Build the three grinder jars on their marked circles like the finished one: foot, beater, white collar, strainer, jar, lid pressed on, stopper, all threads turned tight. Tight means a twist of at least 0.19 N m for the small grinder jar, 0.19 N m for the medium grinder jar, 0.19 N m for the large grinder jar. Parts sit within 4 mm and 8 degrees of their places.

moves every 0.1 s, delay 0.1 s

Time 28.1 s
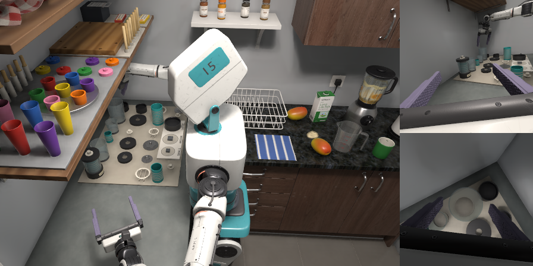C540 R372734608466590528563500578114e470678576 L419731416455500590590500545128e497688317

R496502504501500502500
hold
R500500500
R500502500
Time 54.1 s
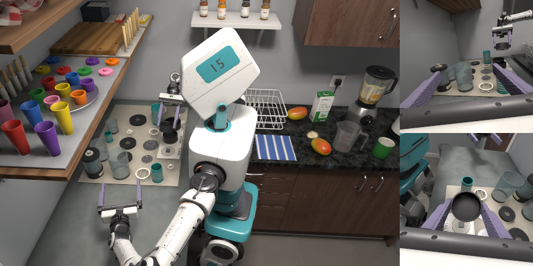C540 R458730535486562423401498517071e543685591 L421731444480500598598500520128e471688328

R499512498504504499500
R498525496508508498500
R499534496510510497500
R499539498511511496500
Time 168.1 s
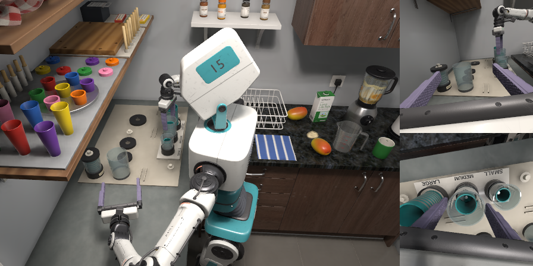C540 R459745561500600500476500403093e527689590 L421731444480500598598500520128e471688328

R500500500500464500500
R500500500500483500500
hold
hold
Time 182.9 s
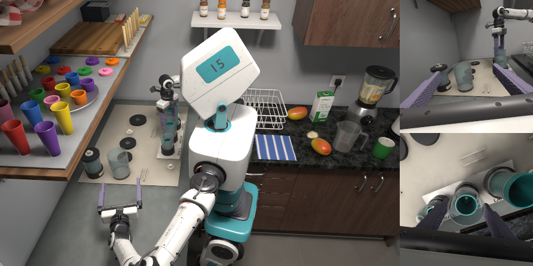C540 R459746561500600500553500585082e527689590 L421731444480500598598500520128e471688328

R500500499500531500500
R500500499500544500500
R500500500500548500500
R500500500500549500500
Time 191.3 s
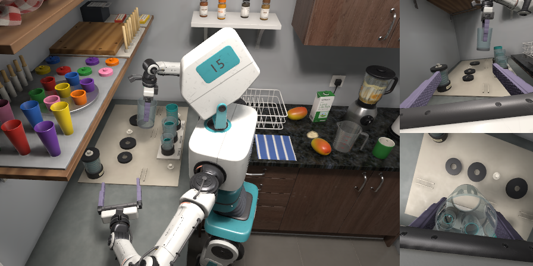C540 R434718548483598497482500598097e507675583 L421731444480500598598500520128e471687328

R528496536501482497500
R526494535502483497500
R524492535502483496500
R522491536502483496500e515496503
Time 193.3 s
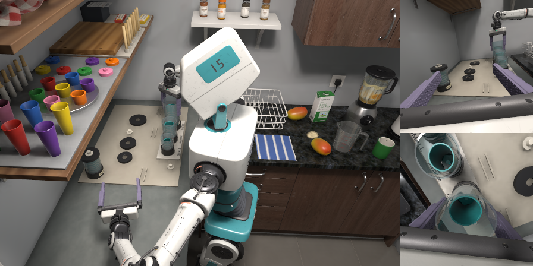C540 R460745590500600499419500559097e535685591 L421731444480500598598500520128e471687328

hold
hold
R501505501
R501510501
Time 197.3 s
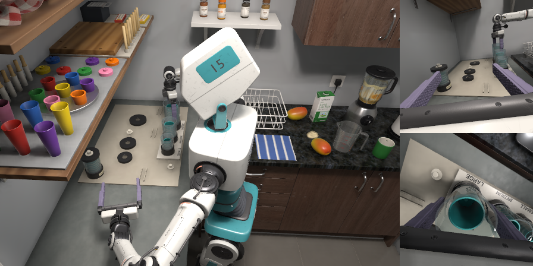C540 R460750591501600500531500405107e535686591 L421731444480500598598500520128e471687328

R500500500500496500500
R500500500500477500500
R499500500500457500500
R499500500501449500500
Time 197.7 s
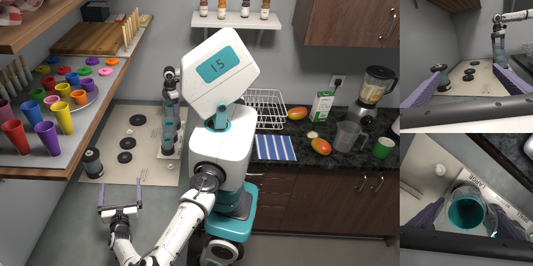C540 R460750591501600500553500415107e535686591 L421731444480500598598500520128e471687328

R500500500501448500500e501497501
R500499500500447500500
R500499501500447500500
R500501501500447500500
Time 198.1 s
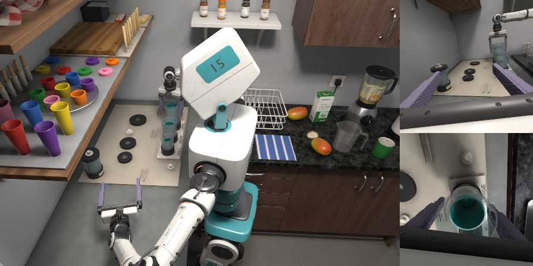C540 R460749591500600501598500480107e535685591 L421731444480500598598500520128e471687328

R500500500500447500500
R500500500500447500500
R500500500500447500500
R499500500500447500500
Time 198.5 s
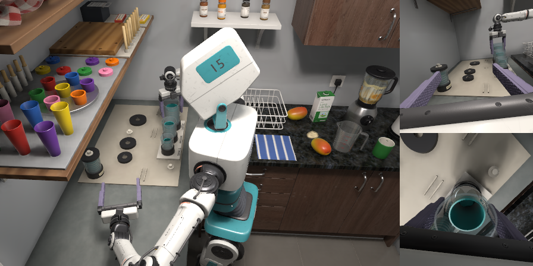C540 R460750591499600501582500558107e536686591 L421731444480500598598500520128e471687328

R500500499500447500500e500497501
R500500499500447500500
R500499500500447500500
R500500500500447500500
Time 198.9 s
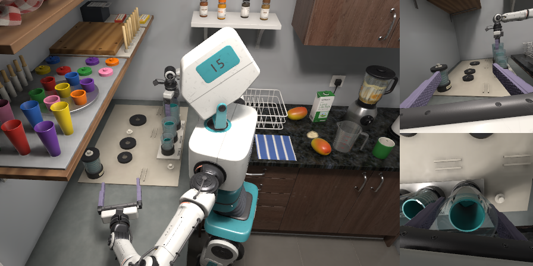C540 R460749590499600500513500599107e536685591 L421731444480500598598500520128e471687328

R500500500500447500500
R500500500500447500500
R500500500500447500500
R500500500500447500500e498498501
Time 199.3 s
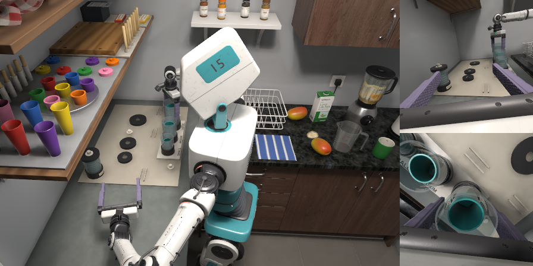C540 R460749591499600499437500578107e536686591 L421731444480500598598500520128e471687328

R500500500500447500500
R500499500500447500500
R500500500500447500500
R500500500500447500500
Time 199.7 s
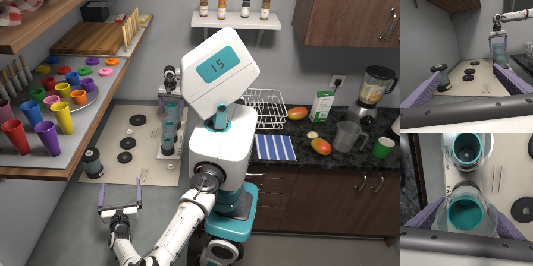C540 R460749591500600499400500507107e535686591 L421731444480500598598500520128e471687328

R501500500500447500500
R501500500500447500500e499497500 Le500500499
R500500500501447500500
R500500500501447500500
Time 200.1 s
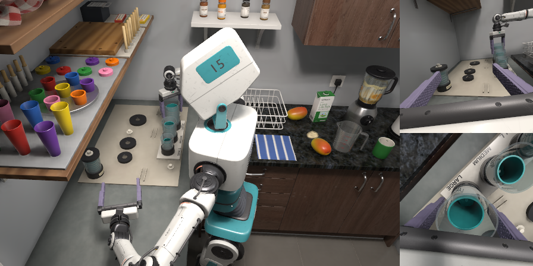C540 R460749591501600499427500432107e535685591 L421731444480500598598500520128e471688328

R500500500500451499500
R500500500500470500500
R500500500500490500500
hold
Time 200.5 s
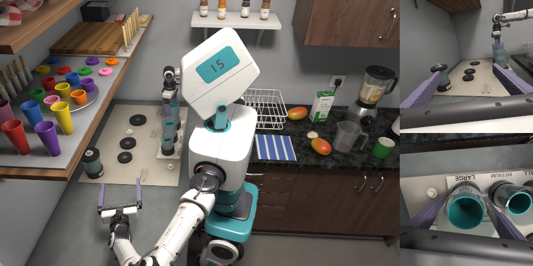C540 R460749591501600500476500403107e535686591 L421731444480500598598500520128e471688328

R500500500500500500487
hold
hold
hold
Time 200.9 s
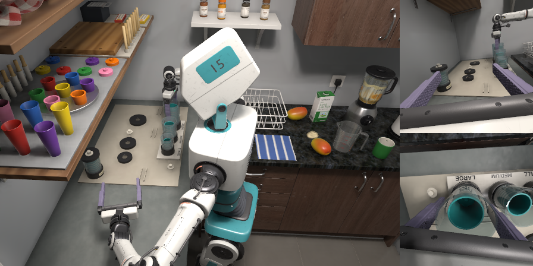C540 R460749591501600500476500403107e535686591 L421731444480500598598500520128e471688328

hold
hold
R500500500500504500500
R500500500500523500496
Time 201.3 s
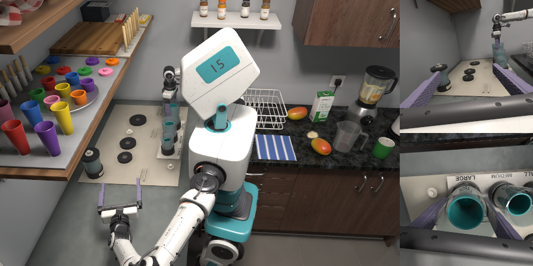C540 R460749591501600500475500403097e535686591 L421731444480500598598500520128e471688328

R500500500500543500500
R500500500500552500500
R500500500500553500500
R500500500500553500500e501498501
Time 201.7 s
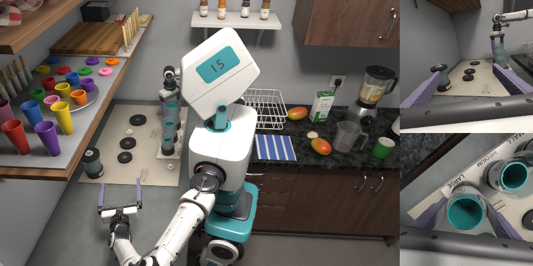C540 R460749590501600499422500438097e535686591 L421731444480500598598500520128e471688328

R500500500500553500500
R500500500500553500500
R500500500500553500500
R500500500500553500500
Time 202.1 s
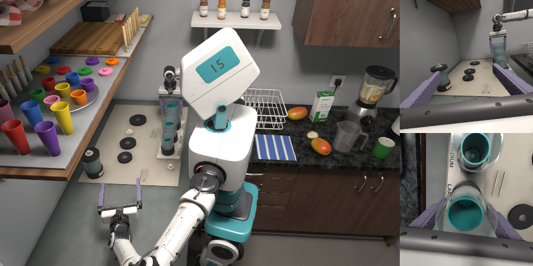C540 R460750590500600499401500514097e535686591 L421731444480500598598500520128e471688328

R500500500500553500500
R500500500500553500500e502498501
R500500500500553500500
R500500500500553500500
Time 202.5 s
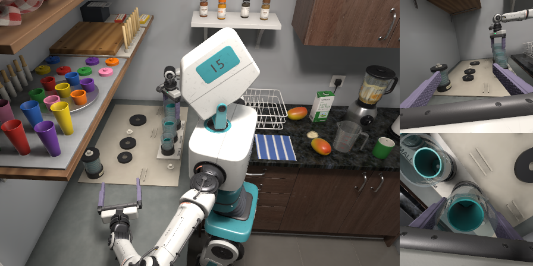C540 R460750591499600499443500582097e536686591 L421731444480500598598500520128e471688328

R500500500500553500500
R500500500500552500500
R500500500500552500500
R500500500500553500500e501498501
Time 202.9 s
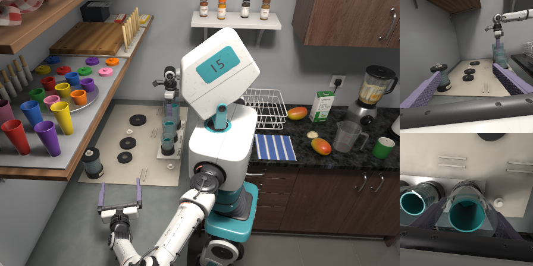C540 R460750591499600500520500598097e536686591 L421731444480500598598500520128e471688328

R500500500500553500500
R500500500500553500500
R500500500500553500500
R500500500500553500500
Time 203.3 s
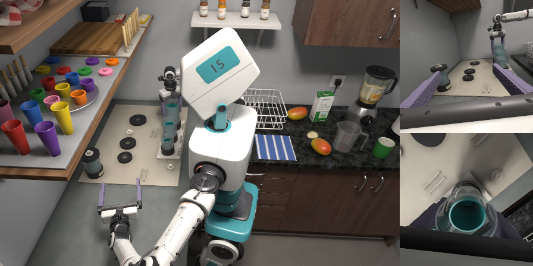C540 R460750591499600501585500552097e536686591 L421731444480500598598500520128e471688328

R500500500500553500500e499498501
R500500500500553500500
R500500500500553500500
R500500500500553500500
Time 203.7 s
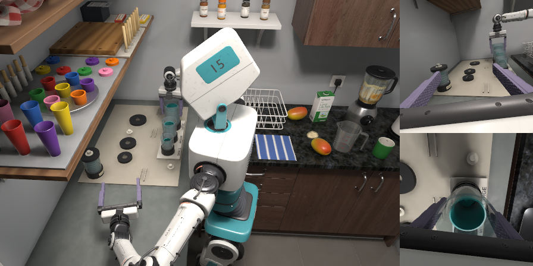C540 R460750591500600501596500473097e535686591 L421731444480500598598500520128e471688328

R500500500500553500500
R500500500500553500500
R500500500500549500500
R500500500500530500500e499497501
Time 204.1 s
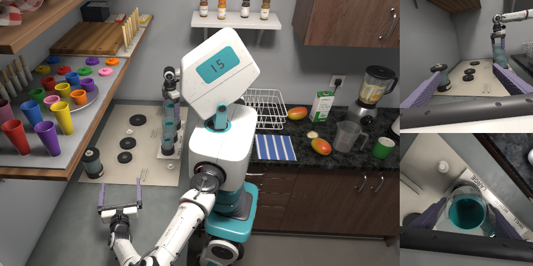C540 R460750591501600501547500412097e535686591 L421731444480500598598500520128e471688328

R500500500500511500500
hold
hold
R500500500500499500510
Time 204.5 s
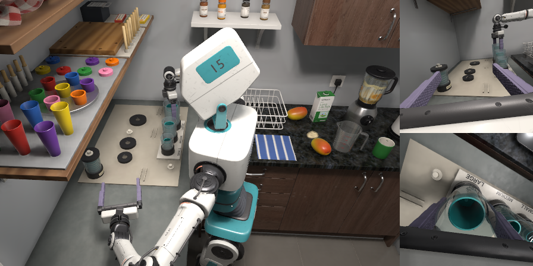C540 R460750591501600500530500405097e535685591 L421731444480500598598500520128e471688328

hold
hold
hold
hold
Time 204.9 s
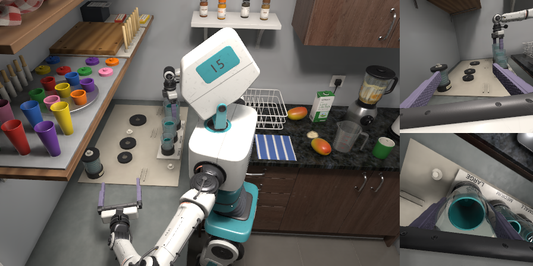C540 R460750591501600500531500405105e535686591 L421731444480500598598500520128e471688328

hold
R500500500500497500500
R500500500500479500500
R500500500500460500500
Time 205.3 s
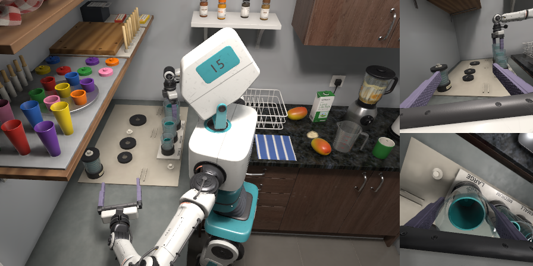C540 R460750591501600500537500407107e535686591 L421731444480500598598500520128e471688328

R500500500500452500500
R500500500500451500500
R500501500501451500500
R500501500501451500500
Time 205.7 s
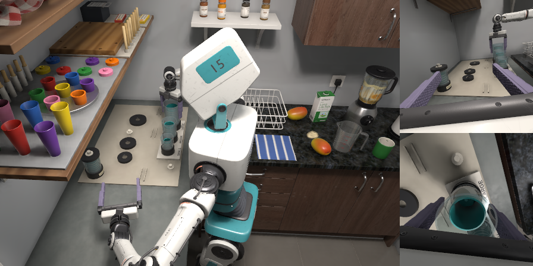C540 R460750591500600501589500455107e535686591 L421731444480500598598500520128e471688328

R500500500500451500500
R500500500500451500500e501497501
R500500500500451500500
R499499500500451500500
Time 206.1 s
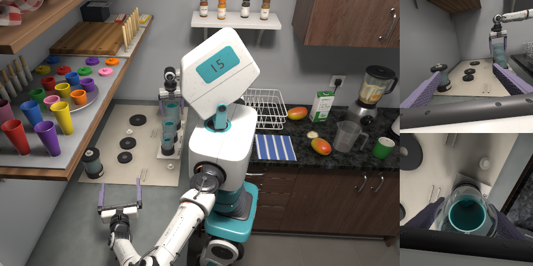C540 R460750591499600501596500529107e536686591 L421731444480500598598500520128e471687328

R500500500500450500500
R500501500500450500500
R500500500500451500500
R500500500500451500500
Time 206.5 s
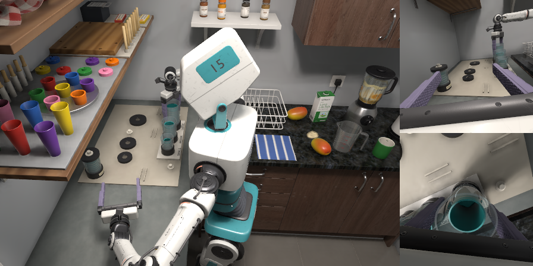C540 R460750591499600500549500587107e536686591 L421731444480500598598500520128e471687328

R500500500500451500500
R500500500500451500500e499497501
R500500500500451500500
R500500500500451500500
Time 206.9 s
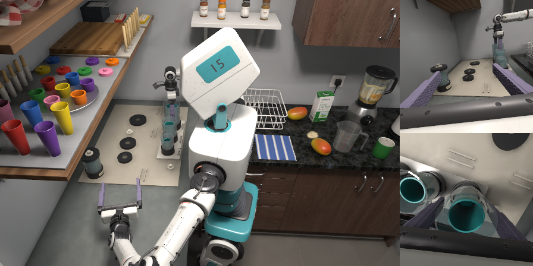C540 R460750591499600499475500597107e536686591 L421731444480500598598500520128e471687328

R501501500500451500500
R500500500500454500500
R500500500500472500500
R500500500500490500500
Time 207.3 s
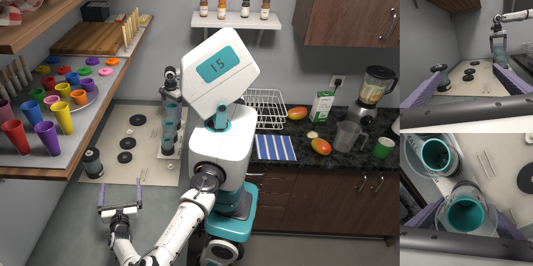C540 R460750591499600499419500559107e536686591 L421731444480500598598500520128e471687328

hold
R500500500500501500486
hold
hold
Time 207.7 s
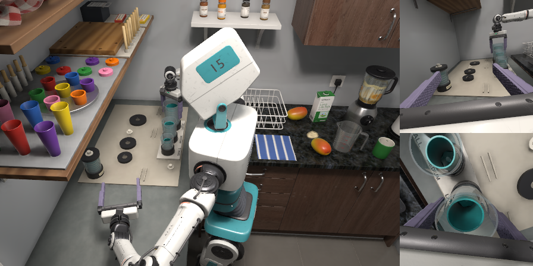C540 R460750591499600499417500556107e536686591 L421731444480500598598500520128e471687328

hold
hold
hold
R500500500500503500500
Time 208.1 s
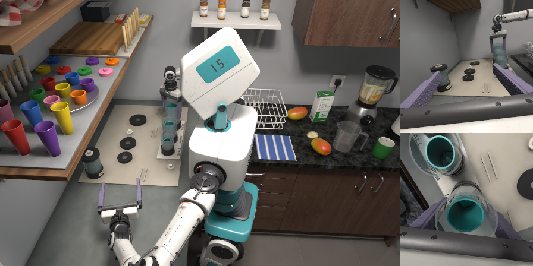C540 R460750591499600499417500556096e536686591 L421731444480500598598500520128e471687328

R500500500500521500500
R500500500500540500500
R500500500500548500500
R500500500500550500500e500498501
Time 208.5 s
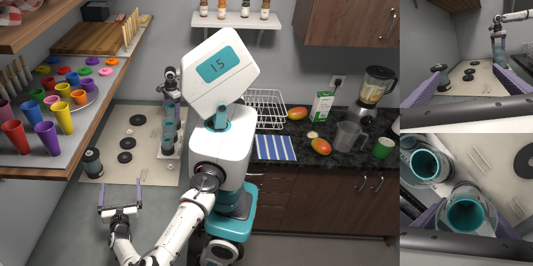C540 R460750591499600499447500585096e536686591 L421731444480500598598500520128e471687328

R500500501500550500500
R500500501500550500500
R500500501500550500500
R500500501500550500500
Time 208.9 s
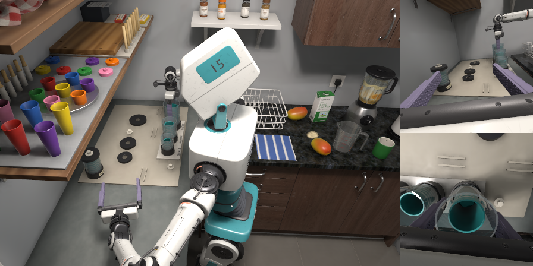C540 R460750591499600500521500598096e536686591 L421731444480500598598500520128e471687328

R500500501500550500500
R500500501500550500500e499498501
R500500501500550500500
R500500501500550500500
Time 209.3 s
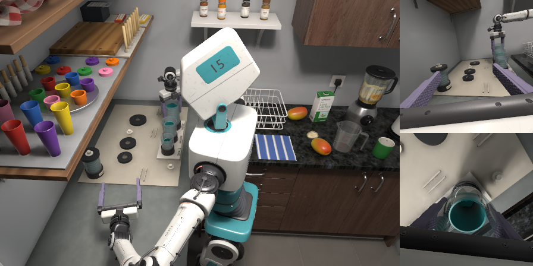C540 R460751591499600501583500556096e536686591 L421731444480500598598500520128e471688328

R501500500500549500500
R501500500500549500500
R501500500500550500500
R500500500500550500500e498497501
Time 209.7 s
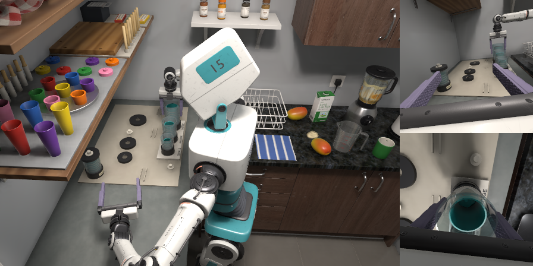C540 R460751591500600502599500483096e536686591 L421731444480500598598500520128e471688328

R500501500499550500500
R500501500499547500500
R501500501500530500500
hold
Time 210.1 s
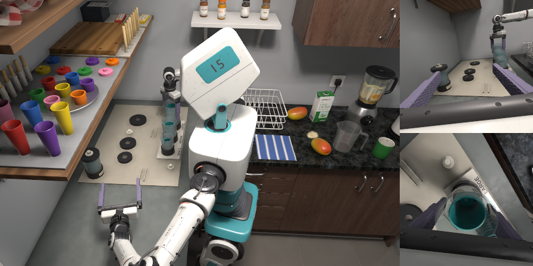C540 R460751591501600501565500424098e535686591 L421731444480500598598500520128e471687328

hold
hold
R500500500500501500510
R500500500500501500509
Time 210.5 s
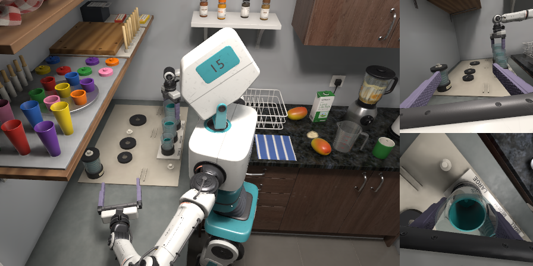C540 R460751591501600501562500422097e535686591 L421731444480500598598500520128e471687328

hold
hold
hold
hold
